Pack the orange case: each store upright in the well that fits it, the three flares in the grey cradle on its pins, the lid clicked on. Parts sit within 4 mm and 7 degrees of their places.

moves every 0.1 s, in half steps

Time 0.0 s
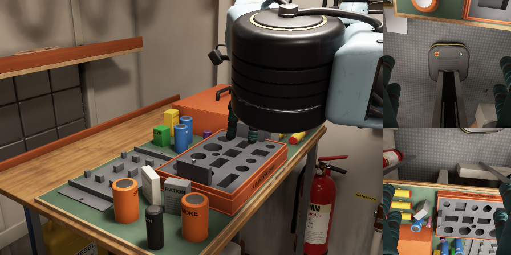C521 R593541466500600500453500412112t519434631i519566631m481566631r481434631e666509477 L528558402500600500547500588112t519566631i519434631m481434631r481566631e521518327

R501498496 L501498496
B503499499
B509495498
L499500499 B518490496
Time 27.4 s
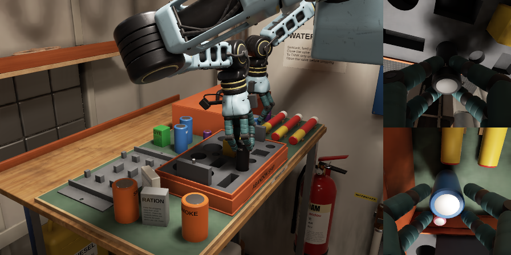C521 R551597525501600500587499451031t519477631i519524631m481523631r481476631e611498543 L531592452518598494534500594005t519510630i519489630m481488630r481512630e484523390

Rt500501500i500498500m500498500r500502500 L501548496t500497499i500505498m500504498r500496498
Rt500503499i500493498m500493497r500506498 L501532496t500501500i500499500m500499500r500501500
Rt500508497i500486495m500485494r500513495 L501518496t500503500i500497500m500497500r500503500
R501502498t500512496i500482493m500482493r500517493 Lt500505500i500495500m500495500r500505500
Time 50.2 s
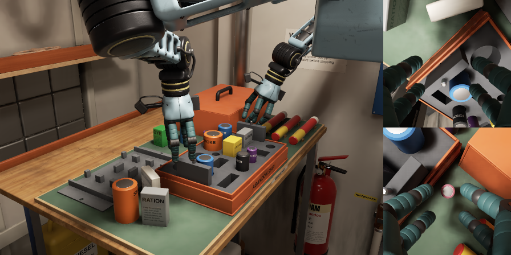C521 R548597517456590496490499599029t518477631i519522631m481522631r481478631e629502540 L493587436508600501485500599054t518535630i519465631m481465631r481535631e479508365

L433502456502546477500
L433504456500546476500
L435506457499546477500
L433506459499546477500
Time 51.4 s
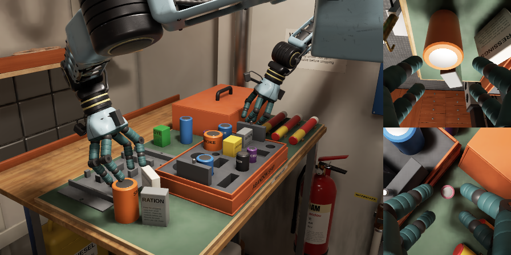C521 R547597517456590496490499599029t518477631i519522631m481522631r481478631e629501540 L464590418537590478551500586054t518535630i519465631m481465631r481536631e478508369

L490502490
L496500495498506499500
hold
hold
hold
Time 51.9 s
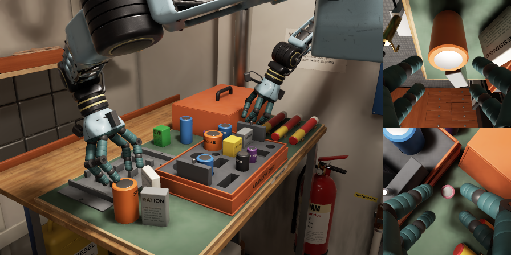C521 R547597517456590496490499599029t518477631i519522631m481522631r481478631e629501540 L463590418537590476554500584054t518535630i519465631m481465631r481536631e478509370

hold
hold
R503498500
hold
R503500500
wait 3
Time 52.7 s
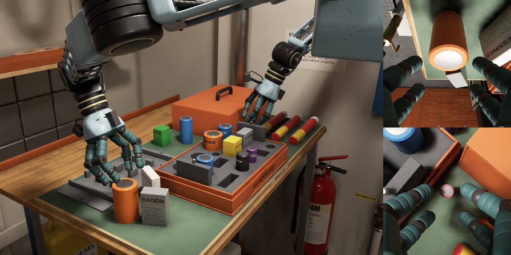C521 R548597517456590496490499599029t518477631i519522631m481522631r481478631e630501540 L463590418537590476554500584054t518535630i519465631m481465631r481536631e478509370

R503514500
R503532500
R503548500498500499500
R501554498t500506500i500495500m500495500r500505500
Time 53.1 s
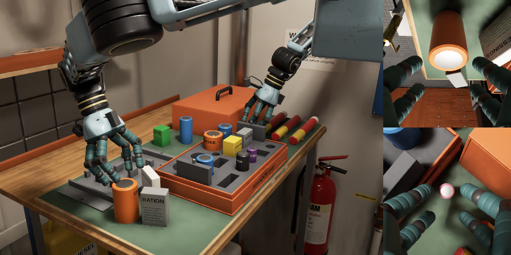C521 R548602517456590496490500599029t518477631i519522631m481522631r481478631e628503540 L463590418537590476554500584054t518535630i519465631m481465631r481536631e478509370

R501548498t500512500i500489500m500489500r500511500
R501536498t500509500i500492500m500492500r500508500
Rt500504499i500494499m500494499r500506499
R504510498t500506497i500488495m500490496r500510496
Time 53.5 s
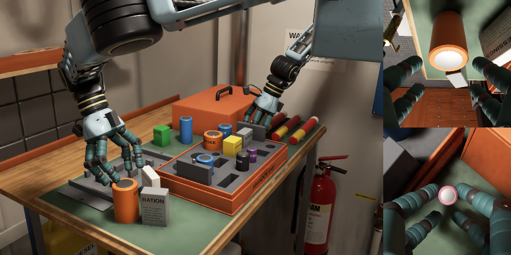C521 R548607517457590495490500599015t518485631i519516631m481513630r481486630e625506540 L463590418537590476554500584054t518535630i519465631m481465631r481536631e478509370

Rt500510494i500481491m500484492r500516492
Rr500514493
Rt500512495i500481492m500489495r500511495
Rm500491496r500509496
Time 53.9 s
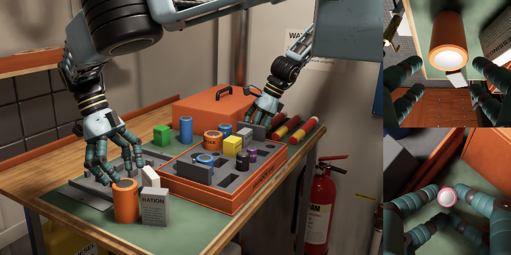C521 R548608517457590495490500599012t518486629i519514630m481506627r481494627e625506540 L463590418537590476554500584054t518535630i519465631m481465631r481536631e478509370

R501500498t500508498i500488496m500495498r500505498
Rt500502499i500496498m500499499r500501499
Rt500499500i500501500m500501500r500499500
Rt500497500i500503500m500503500r500497500
Rt500495500i500505500m500505500r500495500
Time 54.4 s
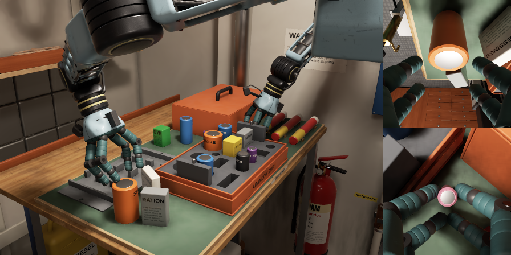C521 R548608517457590495490500599016t518484630i519517630m481507627r481492627e625506540 L463590418537590476554500584054t518535630i519465631m481465631r481536631e478509370

Rr500496500
Rm500507501r500493501
Rt500498500i500502500m500509502r500492502
R501496498t500498501i500502501m500509503r500491503 L502500497
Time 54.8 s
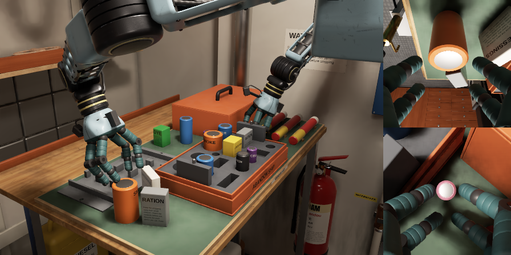C521 R548608517457590495490500599024t518480630i519520630m481514628r481486628e625506540 L463590418537590476554500584054t518535630i519465631m481465631r481536631e478509370

R501486498m500507503r500493503
R501472498t500498501m500505502r500495502
R501456498i500501500r500497501
R502444497
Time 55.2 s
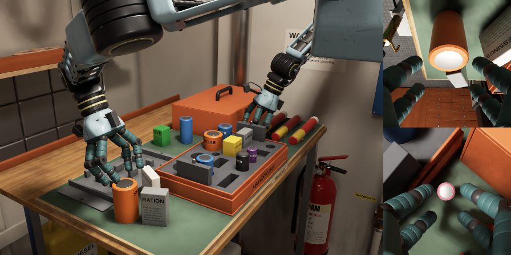C521 R548605517457590496490500599028t518478631i519522631m481521631r481479631e626505540 L463590418537590476554500584054t518535630i519465631m481465631r481536631e478509370

R501446498
R502458497m500501500r500499500
R501474498
hold
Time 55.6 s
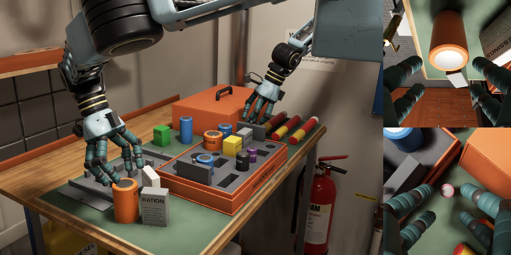C521 R548597517457590496490500599029t518478631i519522631m481522631r481478631e630502540 L463590417537590476554500584054t518535630i519465631m481465631r481536631e478509370

hold
hold
hold
R502514497
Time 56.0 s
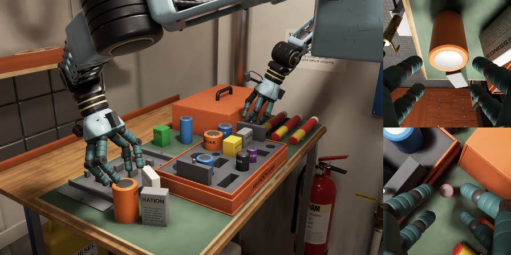C521 R548597517457590495490500599029t518478631i519522631m481522631r481478631e630501539 L463590418537590476554500584054t518535630i519465631m481465631r481536631e478509370

R502532497500500503500e479508505
R502548497e470520503
R501554498t500506500i500494500m500494500r500505500
R501548498t500503500i500498500m500498500r500502500
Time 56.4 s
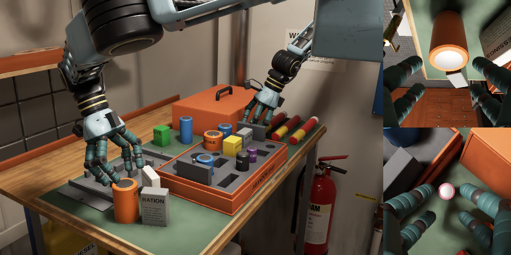C521 R548604517456590495490500599024t518480631i519520631m481520631r481479631e627504540 L463590418537590476554500584054t518535630i519465631m481465631r481536631e478509370

R502536497t500505499i500492498m500492498r500508498
R504522498t500505500i500495500m500495500r500505500
hold
Rt500499501i500502501m500497501r500503501
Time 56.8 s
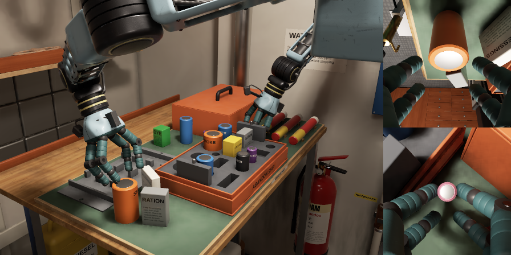C521 R548607517456589495490500599017t518484631i519517631m481515631r481485631e625506540 L463590418537590476554500584054t518535630i519465631m481465631r481536631e478509370

Rm500496501r500503501
Rt500502499i500498499m500499500r500501500
Rt500508498i500489497m500493497r500507497
R501496498t500513495i500482493m500487493r500514493
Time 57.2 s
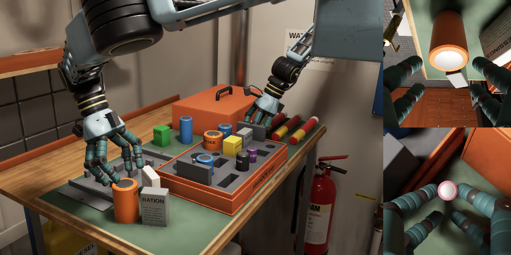C521 R548608517456590496490500599017t518484631i519517631m481512631r481487631e625506540 L463590418537590476554500584054t518535630i519465631m481465631r481536631e478509370

R501486498500504500500t500514495i500479492m500483492r500517492
R501474498500510500500i500480491m500488494
R501456498500520500500i500479491m500490495
R501442496500530500500
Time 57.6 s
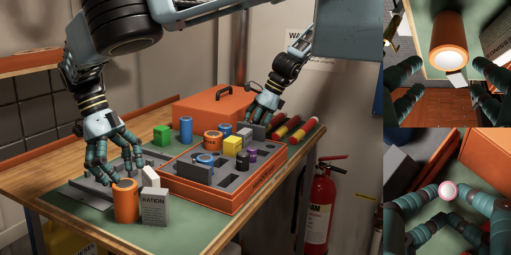C521 R548603517456590498496500600014t518486631i519516631m481506628r481494627e626505540 L463590418537590476554500584054t518535630i519465631m481465631r481536631e478509370

R501430496500540500500
R501424496500548500500
R500422497502552501500
R500422497502552501500
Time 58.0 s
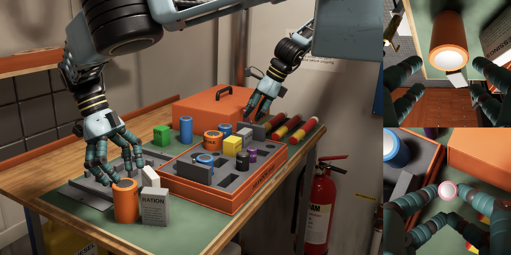C521 R548592517457590509521500598014t518486631i519516631m481506628r481494627e631503539 L463590417537590476554500584054t518535630i519465631m481465631r481536631e478509370

R500426497500550500500
R501434496500546500500
R499454494500540500500
R495474489501536498500
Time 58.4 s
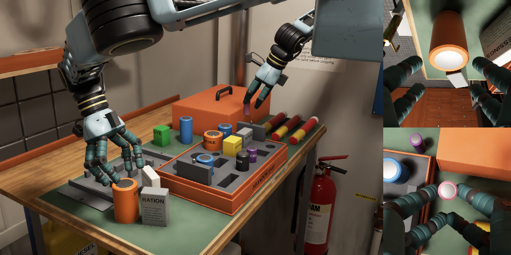C521 R548583517460590519542500591014t518486631i519516631m481506628r481494627e632501539 L463590418537590476554500584054t518535630i519465631m481465631r481536631e478509370

R485488477501538498500e439518512
R472496460501544498500
R463498446502548501500
R457498437502552501500
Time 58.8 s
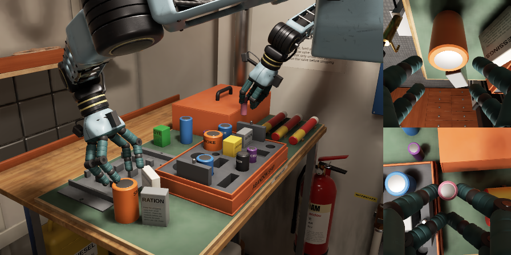C521 R544582512467590528564499577014t518486631i519516631m481506628r481494627e620505541 L463590418537590476554500584054t518535630i519465631m481465631r481536631e478509370

R453498431500552500500
R455496430500554500500
R455498430500554500500
R455498430500554500500
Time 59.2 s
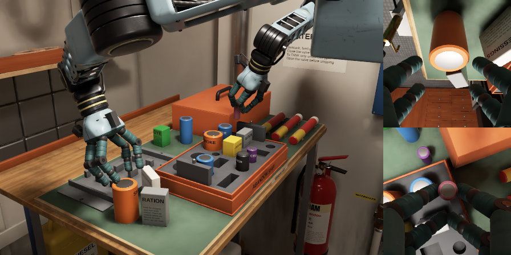C521 R536582501476590537584499555014t518486631i519516631m481506628r481494627e601514538 L463590417537590476554500584054t518535630i519465631m481465631r481536631e478509370

R455498430500554500500e384546445
R453498431500552500500e384526442
R455498433502552501500e382506441
R455498433502552501500e386492439
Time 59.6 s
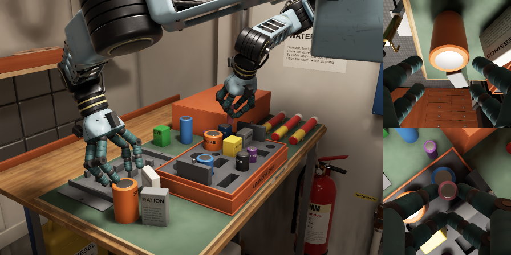C521 R530582492487590542595499532014t518486631i519516631m481506628r481494627e582520530 L463590417537590476554500584054t518535630i519465631m481465631r481536631e478509370

R454498434500554500500e391482436
R454498434500554500500e399478431
R454498434500554500500e407474427
R454496434499552502500e415470426
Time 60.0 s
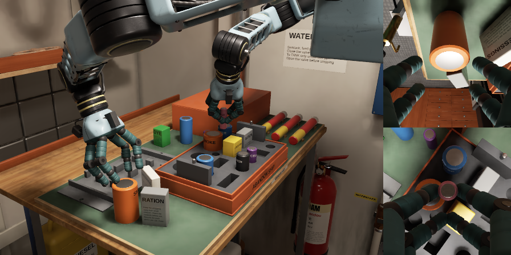C521 R521582481501590544600499500014t518486631i519516631m481506628r481494627e566517519 L463590417537590476554500584054t518535630i519465631m481465631r481536631e478509370

R455496435499552502500e422470421
R459498438499552502500e432470423
R465498450499548502500e449480434
R474500464499542502500
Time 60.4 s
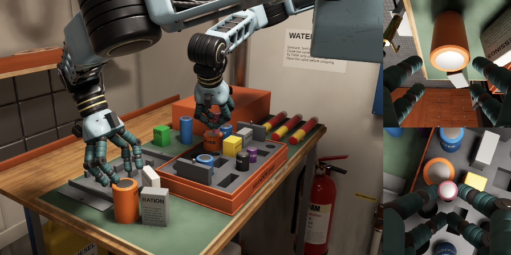C521 R515582471513590542596499472014t518486631i519516631m481506628r481494627e555513507 L463590417537590476554500584054t518535630i519465631m481465631r481536631e478509370

R487510481499536502500
R496526492499534502500
R501538498499534502500
R502544501500534500500
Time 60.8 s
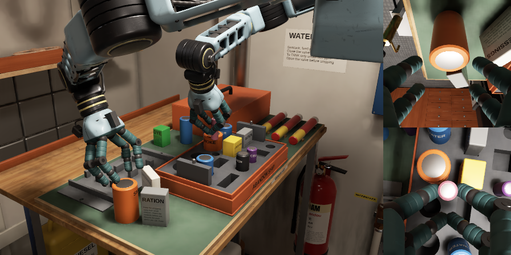C521 R514586470521590539589499454014t518486631i519516631m481506628r481494627e553515502 L463590417537590476554500584054t518535630i519465631m481465631r481536631e478509370

R502540501500528500500
R502528501502522501500
R503516500
hold
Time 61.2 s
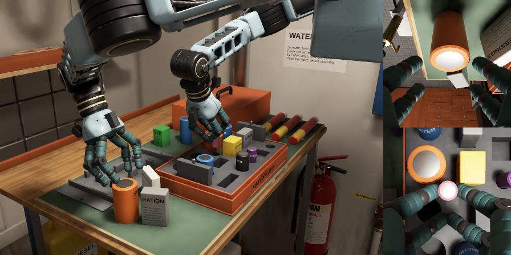C521 R513590470526589537583499444014t518486631i519516631m481506628r481494627e553518499 L463590417537590476554500584054t518535630i519465631m481465631r481536631e478509370

R504502501499502502500
hold
hold
hold
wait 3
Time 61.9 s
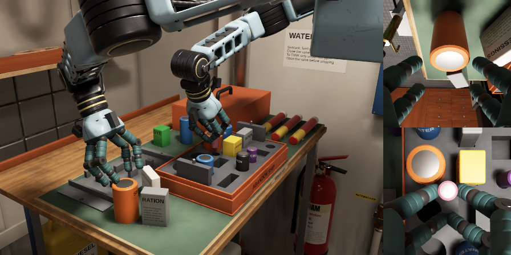C521 R514590470525590536583499444014t518486631i519516631m481506628r481494627e553518500 L463590417537590476554500584054t518535630i519465631m481465631r481536631e478509370

R504498501
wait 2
R503514502 L506514502
R505528504502500501500 L508530503499500502500
R506544502 L508544503
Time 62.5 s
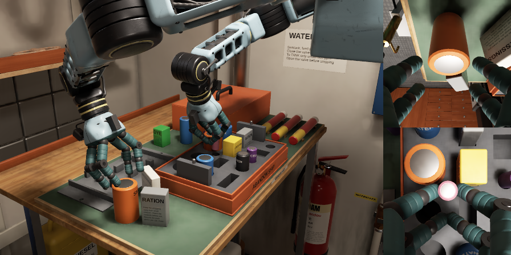C521 R514593470525590536583499444014t518486631i519516631m481506628r481494627e553519499 L463593417537590476554500584054t518535630i519465631m481465631r481536631e478510371

R504550501t500509497i500484494m500493497r500507497 L506550502t500494500i500506500m500506500r500494500
R504544501t500503499i500494498m500497499r500502499 L506544502t500499500i500502500m500502500r500498500
R503534500t500499500i500501500m500501500r500499500 L504534501t500494500i500509499m500509499r500491499
Rt500497500i500503500m500503500r500497500 L504520501t500495500i500505500m500505500r500495500
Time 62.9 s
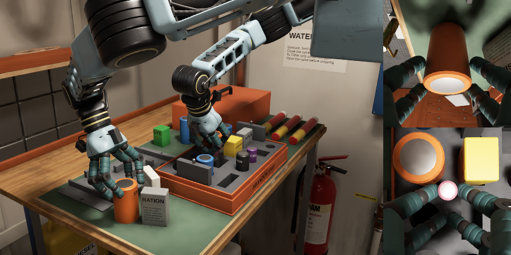C521 R514600470525590537583500444017t518484631i519517631m481507628r481493628e554521497 L463600418537590476554500584045t518531631i519470630m481470630r481531631e479513374

Rt500495500i500505500m500505500r500495500
Rt500494500i500506500m500510502r500490502 Lt500499501i500499501m500500501r500501501
Rt500496500i500503500m500511503r500490503 Lt500496500i500507499m500507499r500493499
Rm500510503r500491503 Lt500491498i500516496m500515496r500485496
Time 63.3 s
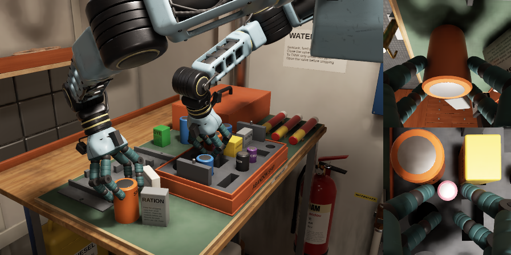C521 R514600470525590537583500444028t518479631i519522631m481516630r481484630e554522496 L464601418537590476554500584042t518529631i519471631m481472631r481529631e479514374

Rr500494502 Lt500487496i500522494m500521494r500479494
Rm500504501 Lm500519495r500481495
hold
Rr500498500 L504498501i500519495
L505496504
hold
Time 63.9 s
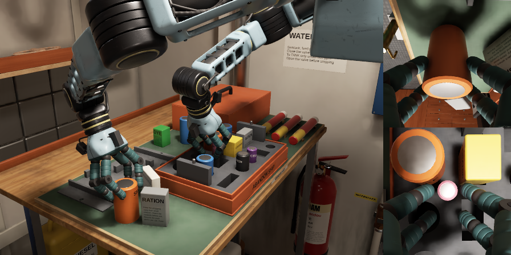C521 R514600470525590537583500444028t518478631i519522631m481521631r481479631e554522496 L464601418537590476554501584039t518528630i519473630m481473631r481527631e479514374

hold
hold
hold
R504484501 L504486501
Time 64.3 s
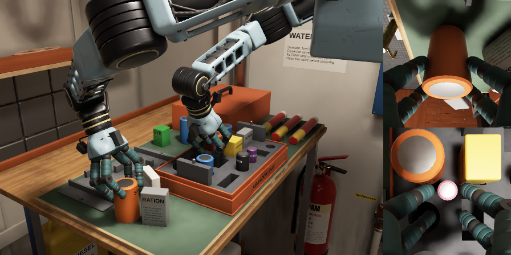C521 R514600470525590537583500444028t518478631i519522631m481521631r481478631e554522496 L464601418537590476554500584039t518528630i519473631m481473631r481527631e479514374

R504468501499500502500 L504472501500502500500
R503446502495500504500 L503444500500508500500
R503432502491502506500t500494500i500505500m500507500r500494500 L503422500500512500500
R501440513490502507500 L505400504502518501500
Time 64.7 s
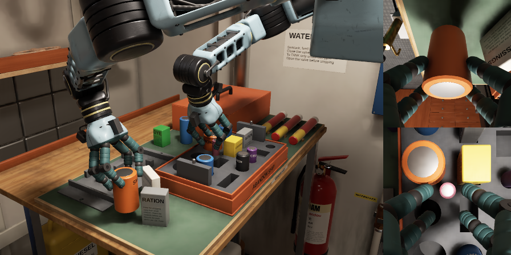C521 R514592470523591534583500444032t518476631i519524631m481524631r481476631e554519500 L464593418535590475558500582039t518528630i519473631m481473631r481527631e478511372

R497456525490502507500i500505500 L510392507500520500500e488452486
R487476555487502508500 L522398521500522500500e488454499
R476488584485502511500 L535414538498522499500
R468496612481502513500 L551438559498522499500
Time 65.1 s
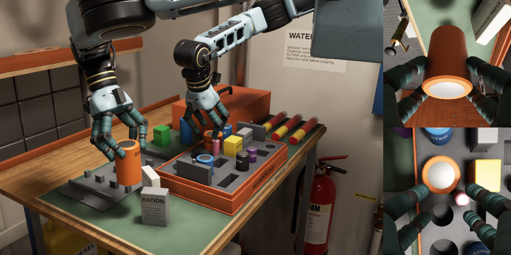C521 R511589478519594527582500443039t518473631i519527631m481528631r481472631e557516509 L467578421532590471567500574039t518528630i519473631m481474631r481527631e477503370

R462498631478502516500 L565462577498524499500
R460500639477502518500 L579480592500526500500
R459502641477502518500 L587490601500528500500
R460508639477502518500 L593494607502528501500
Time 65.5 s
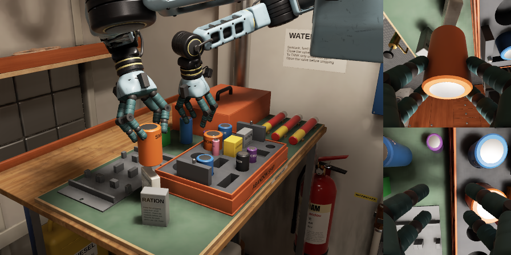C521 R504589499511598514581499442039t518473631i519528631m481528631r481472631e565514520 L478574436527590466577501564039t518528630i519473631m481474631r481527631e476503380

R460510637479502519500 L594496608502528501500
R464514625481502516500 L589496602502526501500
R469514606484502515500 L580498588500522500500
R478512578489502512500 L562502568500518500500
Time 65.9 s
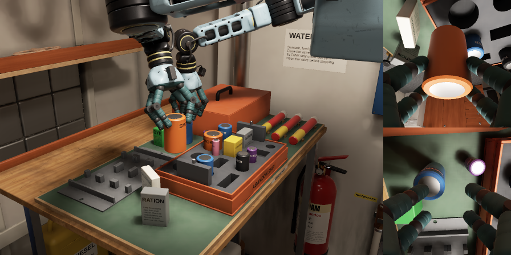C521 R498591518504600503581499441039t518473631i519528631m481528631r481472631e569514524 L491574451522590463585501553039t518528630i519473631m481474631r481527631e479505396

R486510554493502510500 L543508546500516500500
L527526524502514501500
R499502512498500503500 L513542509503512500500
L506546502503510500500
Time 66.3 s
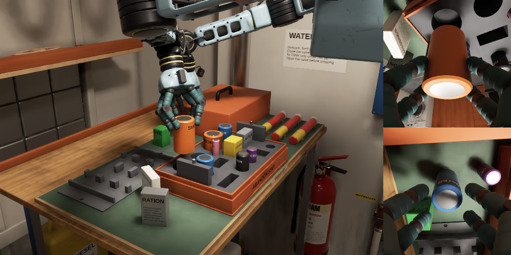C521 R496592524501600500580500440039t518473631i519528631m481528631r481472631e569514524 L495579456519590461589501546039t518528630i519473631m481474631r481527631e482507403

L503540500502508501500
L501526498502506501500
hold
hold
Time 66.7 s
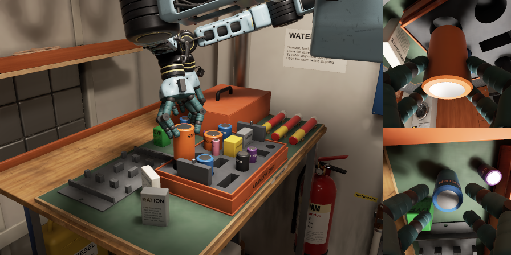C521 R496592524500600500580500440039t518473631i519528631m481528631r481472631e570514524 L495583456518590461590501543039t518528630i519473631m481474631r481527631e484509404

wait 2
Lt500489498i500520494m500518494r501483496
hold
R501498496
L501498496
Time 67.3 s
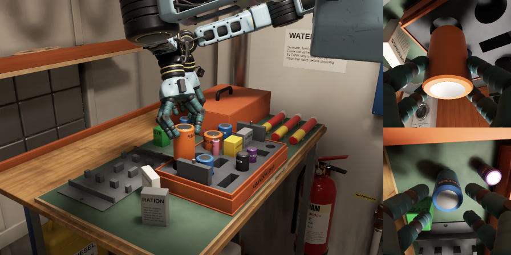C521 R496592524500600500580500440039t518473631i519528631m481528631r481472631e569514524 L495583456518591461590501543039t519528630i519473631m481474630r481527631e484509404

R501498496
hold
hold
hold
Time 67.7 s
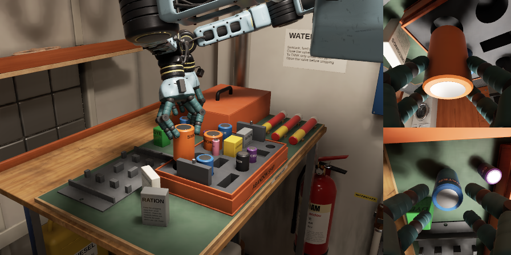C521 R496592523500600500580500440039t518473631i519528631m481528631r481472631e569514524 L495583456518591461590501543039t519528631i519473631m481474630r481527631e483509404

R502504497500506500500 L501508496503500500500
R502510494500510500500 L499518494
R502522494 L499530494
R502530494t500506500i500494500m500494500r500506500 L501538496503500500500
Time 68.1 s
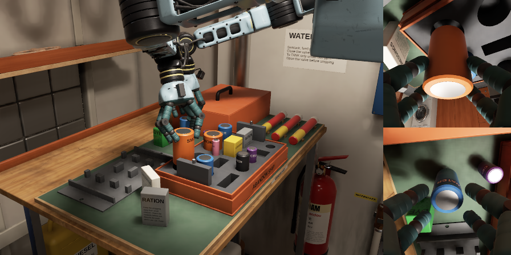C521 R496595523501600500578500437039t518473631i519528631m481528631r481472631e569515523 L495587455518591462590500543039t519528631i519473631m481474630r481527631e484510404

R502532497t500512500i500487500m500488500r500512500 L502548497
R503528500t500509500i500491500m500490500r500509500 L502556497
R503518500t500503499i500493498m500493498r500507498 L502556497
R504510498t500505497i500490496m500490496r500510496 L501550498t500491498i501515496m501513497r501487497
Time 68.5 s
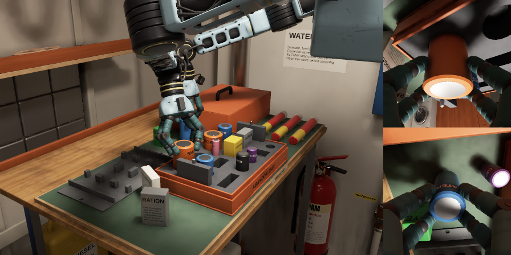C521 R496599523501600500578500437023t518480631i519519631m481520631r481480631e568517521 L495595455518591463590500543039t519528631i519473631m481474630r481527631e486514405

Rt500509496i500484493m500484493r500516493 L501538498t500497499i500505499m500504499r500495499
Rt500510496i500484493m500484493r500517493 L501526498t500501500i500499500m500499500r500501500
L501514498t500503500i500497500m500497500r500503500
Ri500485494m500485494 Lt500505500i500495500m500495500r500505500
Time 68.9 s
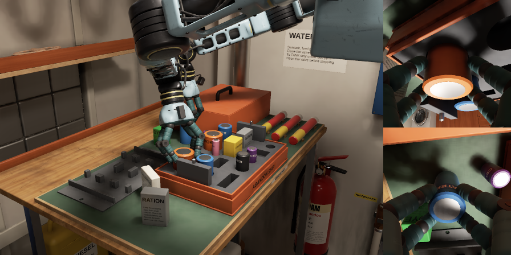C521 R496599523500600500578500437020t519482630i519518630m481518630r481482630e568517521 L495600455518591463590500543044t519530630i519471631m481472630r481530631e487517406

Lt500506500i500494500m500493500r500506500
Lt500504500
Lr500503500
Li500499500r500501500
R502498497 L501496498
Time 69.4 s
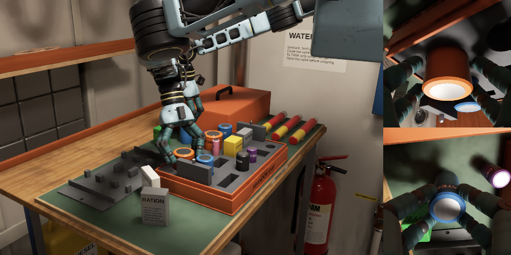C521 R496599523500600500578500437020t519482630i519518630m481518630r481482630e568517521 L495600455518591463590500543053t519535630i519466631m481466630r481534631e487517406

R504488495 L501484498500498500500
R504474491500502500500 L501468498502494501500
R507448473502504501500t500507498i500488496m500488496r500513496 L502448497502486501500
R511428451500506500500t500505499i500491497m500491497r500510497 L502436494503478502500t500495500i500505500m500505500r500495500
